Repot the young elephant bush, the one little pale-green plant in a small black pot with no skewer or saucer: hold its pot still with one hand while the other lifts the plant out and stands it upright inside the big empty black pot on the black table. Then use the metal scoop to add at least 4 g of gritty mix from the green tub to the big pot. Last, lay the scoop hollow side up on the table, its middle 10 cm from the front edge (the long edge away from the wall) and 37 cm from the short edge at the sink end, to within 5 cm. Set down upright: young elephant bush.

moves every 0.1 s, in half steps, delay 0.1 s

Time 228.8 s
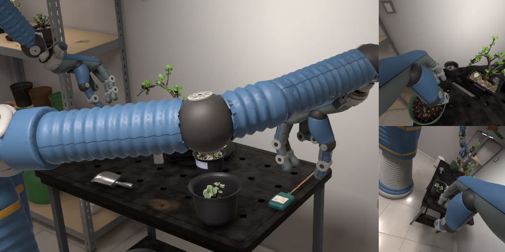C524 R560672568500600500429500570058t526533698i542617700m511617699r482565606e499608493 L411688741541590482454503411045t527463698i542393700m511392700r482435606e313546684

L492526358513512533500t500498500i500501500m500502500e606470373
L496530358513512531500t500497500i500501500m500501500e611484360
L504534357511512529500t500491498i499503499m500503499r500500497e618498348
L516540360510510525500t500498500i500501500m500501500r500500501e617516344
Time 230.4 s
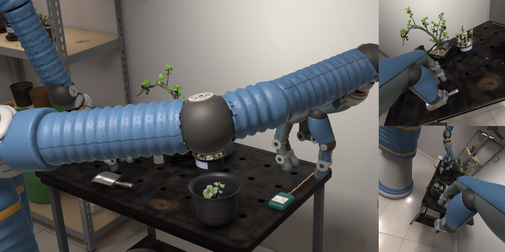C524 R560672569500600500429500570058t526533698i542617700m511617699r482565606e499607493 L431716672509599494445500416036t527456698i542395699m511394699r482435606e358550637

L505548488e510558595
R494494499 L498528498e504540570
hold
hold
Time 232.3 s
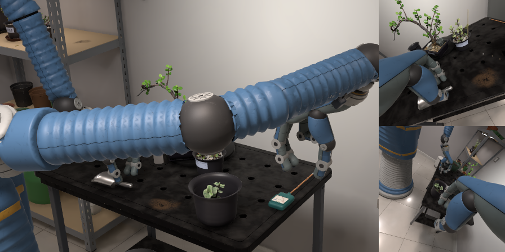C524 R560672569500600500429500570058t526533698i542617700m511617699r482565606e499607493 L433724670510599493445500416035t527455698i542395699m511394699r482435606e360560654

L496510500t500501500i500501500m500501500r500500501e504524528
L496512500e505526530
L496512498i500501500e505526530
L496512500e503528532
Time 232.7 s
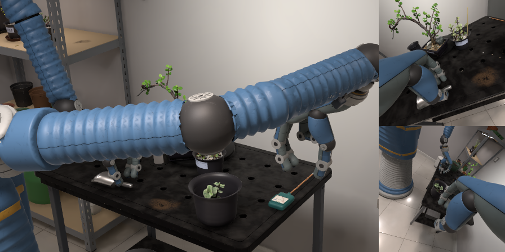C524 R560672569500600500429500570058t526533698i542617700m511617699r482565606e499607493 L433726670510599493445500416034t527455698i542396699m511395699r482435607e359562659

L496512500e503528532
L496514500e503530532
L496512500e503530532
L496512498e503530530
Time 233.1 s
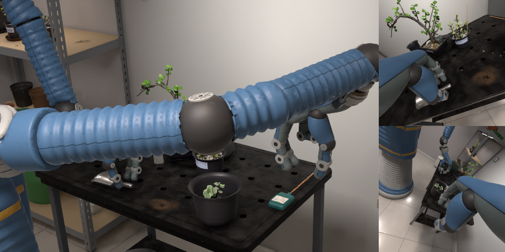C524 R560672569500600500429500570058t526533698i542617700m511617699r482565606e499607493 L433729670510599493445500416034t527455698i542396699m511395699r482435607e359566664

L496512498e501530530
L496512498e501532530
L496514500500502500500e501532530
L496512500
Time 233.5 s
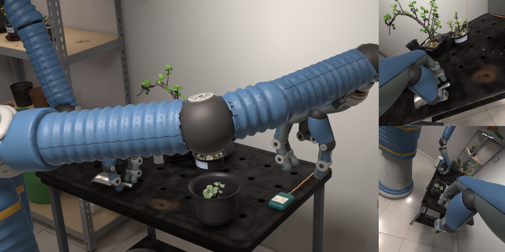C524 R560672569500600500429500570058t526533698i542617700m511617699r482565606e499608493 L433731670510599493445500416034t527455698i542396699m511395699r482435607e358570670

L496514500
L496512498
L498496498
L496496498m500499501
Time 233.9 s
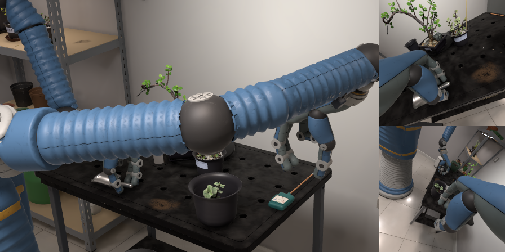C524 R560672569500600500429500570058t526533698i542617700m511617699r482565606e499607493 L433733670510599494444500417033t527455698i542396699m511396698r482435607e358573673

Lm500498501
Lm500499501
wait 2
Lm500500501
Lt500495500i500504500m500505500
L496498498
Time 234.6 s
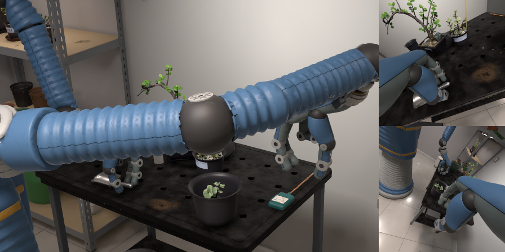C524 R560672569500600500429500570058t526533698i542617700m511617699r482565606e499607493 L433733670510599493444500417033t527455698i542396699m511396700r482435607e358572673

Li500504500m500505500
Lt500496500i500504500m500505500
Lt500496500i500504500m500505500
Lt500496500i500504500m500505500
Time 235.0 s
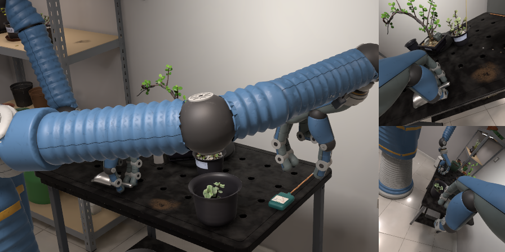C524 R560672569500600500429500570058t526533698i542617700m511617699r482565606e499607493 L433733670510599493444500417022t527449698i542401700m511402700r482435607e358572673

Lt500496500i500504500m500505500
Lt500496500i500504500m500505500
Lt499501500i500505500m500499500
Lt500495498i500502499m500502499r500500499
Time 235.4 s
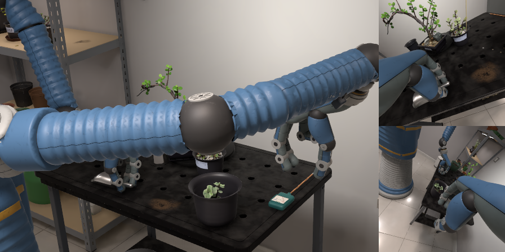C524 R560672569500600500429500570058t526533698i542617700m511617699r482565606e499607493 L433733670510599493444500417014t527446698i542405700m511408700r482435607e358572673

Lt501485495i499505498m499506497r500500496
Lt503476492i498508496m499511495r500500495
Lt503476492i498510496m499511495r500500495
Lr500500495
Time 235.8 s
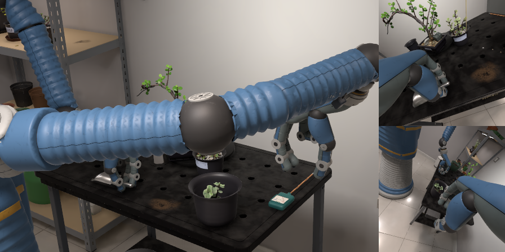C524 R560672569500600500429500570058t526533698i542617700m511617699r482565606e499607493 L433733670510599493444500417011t527444697i542406699m511408699r482435603e358572673

Lt502478493r500499495
Lr500499496
Lr500499496
Lr500499496
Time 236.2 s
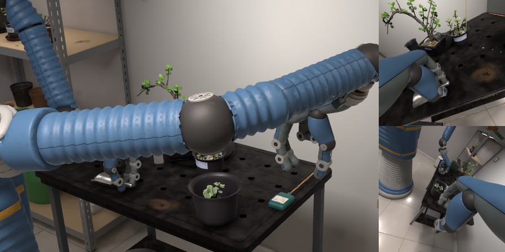C524 R560672569500600500429500570058t526533698i542617700m511617699r482565606e499607493 L433733669510599493444500417010t527443697i541406699m511408699r482434597e358572673

L498494500r500499496
L498478502
L500458504m499511495r500498498
L501428506
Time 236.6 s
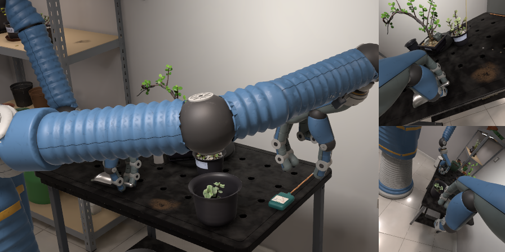C524 R560672569500600500429500570058t526533698i542617700m511617699r482565606e499608493 L433732670510599493444500417010t527443697i541406699m511408699r482433592e357572673

L503402510
L502378518498502498500
L497366530496504494500
L486368551489508489500e390422529
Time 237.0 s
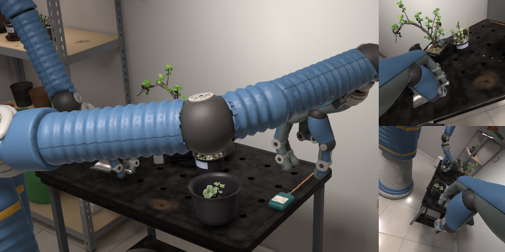C524 R560672569500600500429500570058t526533698i542617700m511617699r482565606e499607493 L434719671511599493444500417010t527443697i541406699m511409699r481431591e351560669

L474380572483514483500e363444568
L462404594476520478500e348472599
L453426604472522474500e343500612
L448446603472522472500e347528617
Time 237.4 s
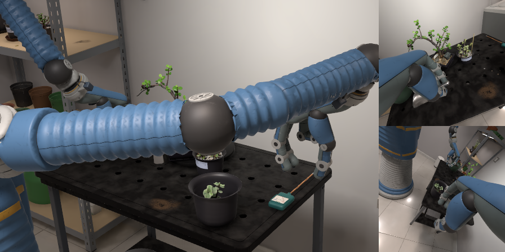C524 R560672569500600500429500570058t526533698i542617700m511617699r482565606e499607493 L432698681518597485438499421010t527443697i541406699m511409699r481431591e329548677

L448456599474520472500e351550615
L450464595474520474500e353572613
L450466595476520474500
L450466599474520474500
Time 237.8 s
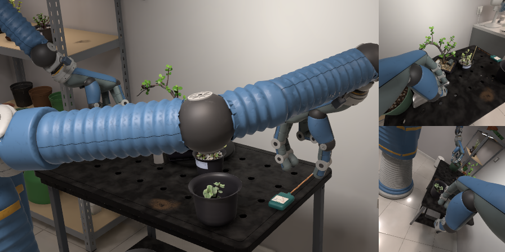C524 R560672569500600500429500570058t526533698i542617700m511617699r482565606e499608493 L425690696529590466428497431010t527443697i541406699m511409699r481431591e302554696

L449464607474520472500
L449462611471520470500
L451464607474520472500
L454468594476518474500
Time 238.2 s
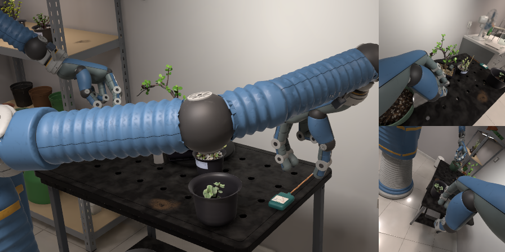C524 R560672569500600500429500570058t526533698i542617700m511617699r482565606e499608493 L418683712535578449419499441010t527443697i541406699m511409699r481431591e278570711

L464476571482512479500
L474484548487508485500
L484490525
hold
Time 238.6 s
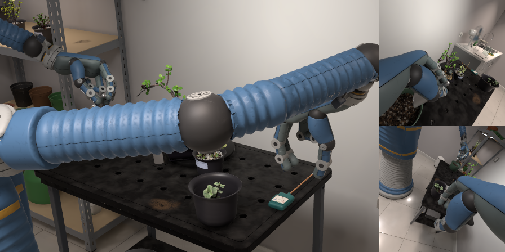C524 R560672569500600500429500570058t526533698i542617700m511617699r482565606e499608493 L413678724539567437414502450010t527443697i541406699m511409699r481431591e269584717

hold
hold
L496498500500498500500
hold
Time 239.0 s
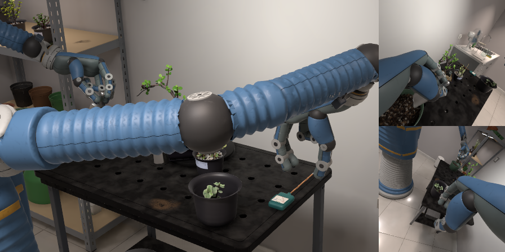C524 R560672569500600500429500570058t526533698i542617700m511617699r482565606e499608493 L412678726539565435413503450010t527443697i541406699m511409699r481431591e268586718

L496500502
L493510509496500496500
L487526517489500493500
L482546530481500490500
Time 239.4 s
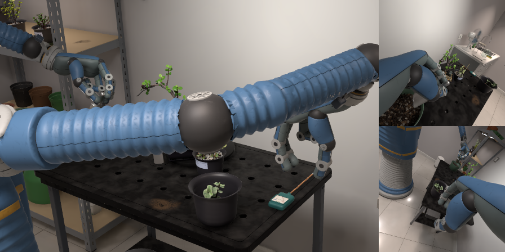C524 R560672568500600500429500570058t526533698i542617700m511617699r482565606e499608493 L412679726540565435414503450010t527443697i541406699m511409699r481431591e268587718

L479558536477498488500
L479560536481498490500
L480554530487498493500
L484544521
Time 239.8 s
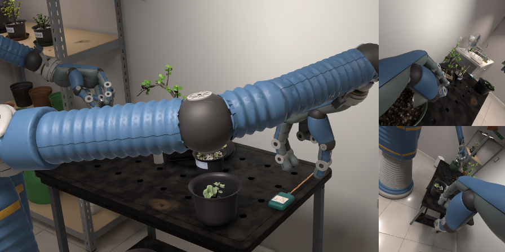C524 R560672569500600500429500570058t526533698i542617700m511617699r482565606e499608493 L409688732543555428413502450010t527443697i541406699m511409699r481431591e267600722

L487538517
L487538515504498502500
L489538517506498503500
L488536519510498505500
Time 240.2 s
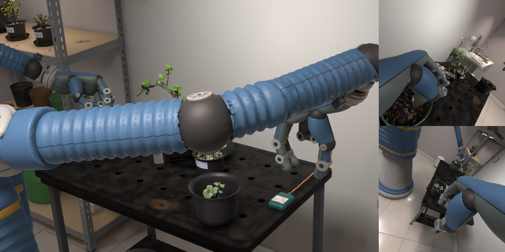C524 R560672568500600500429500570058t526533698i542617700m511617699r482565606e499608493 L407695735544554428414502450010t527443697i541406699m511409699r481431591e268607724

L486532521515500507500
L484528521521500510500
L484524523525500512500
L486520521527498514500
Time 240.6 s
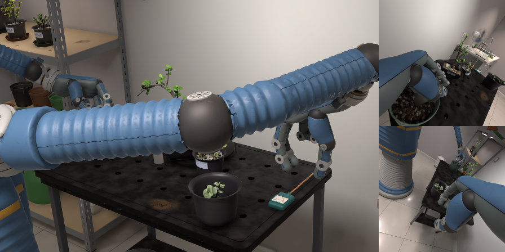C524 R560672569500600500429500570058t526533698i542617700m511617699r482565606e499608493 L406701739541561433414503450010t527443697i541406699m511409699r481431591e269607724

L489518515529498516500
L494512504534500517500
L499506494534500519500
L505500486536502519500
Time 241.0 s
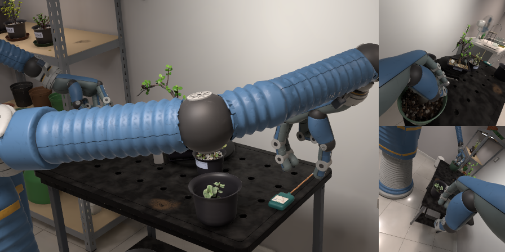C524 R560672569500600500429500570058t526533698i542617700m511617699r482565606e499608493 L404705741536575444414504449010t527443697i541406699m511409699r481431591e270601723

L506498481536502519500
L508494479534502517500
L508494479534502517500
L508492479534502519500
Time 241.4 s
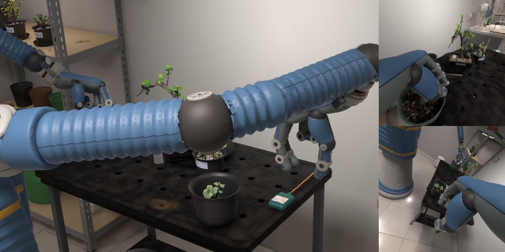C524 R560672569500600500429500570058t526533698i542617700m511617699r482565606e499608493 L405706739528588461414505450010t527443697i541406699m511409699r481431591e275588719

L508492477534502519500
L508488477534500519500
L508486479534500519500
L506484481534502519500
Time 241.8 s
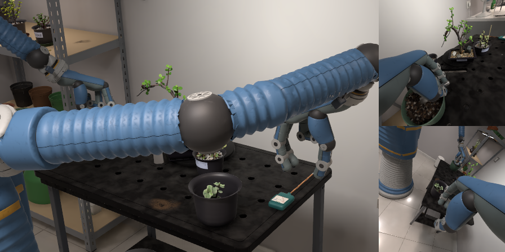C524 R560672569500600500429500570058t526533698i542617700m511617699r482565606e499608493 L407706737519596478413506451010t527443697i541406699m511409699r481431591e285574713

L508482479534502519500
L510480475532502519500
L512478471530502518500
L510480473523502516500
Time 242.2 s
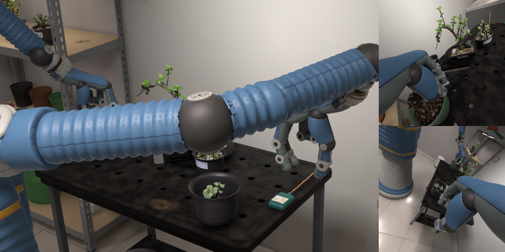C524 R560672569500600500429500570058t526533698i542617700m511617699r482565606e499608493 L408704735509600497413507452010t527443697i541406699m511409699r481431591e300560702

L508484479517500513500
L503490488511500507500
L499494494
hold
